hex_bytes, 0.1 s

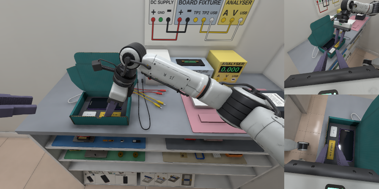R -133 386 334, -42 91 0, 2 0 100, 33. L -308 249 241, 59 57 57, 69 0 -72, 36. Base. Camera 1282, 0 66 75, 100 0 0

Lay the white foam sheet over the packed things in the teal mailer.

800800800800800800AC481182B8227DD7EC7FFB7F800800800
